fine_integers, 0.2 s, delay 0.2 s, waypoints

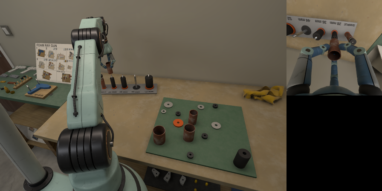R 608 283 191, 1 -1 -100, 22 97 0, 27, tips 0 -22 146, 19 11 147, -17 10 146. Base. Camera -204 -253 664, 73 29 -62, 30 -95 -9
60760,28297,19118,3514,31133,-75,2659,0,-2169,14610,1922,1075,14651,-1744,1011,14603,0,0,0

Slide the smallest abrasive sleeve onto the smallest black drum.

60817,28241,16661,3513,31127,-70,1186,0,-1026,14106,492,96,13939,-526,317,13998,3,17,-3
